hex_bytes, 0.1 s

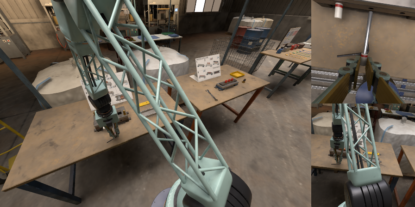R -298 716 458, 0 100 0, 90 0 43, 14. Base. Camera 775, 0 67 75, 100 0 0

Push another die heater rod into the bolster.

8228017F8800800800FF5800800800
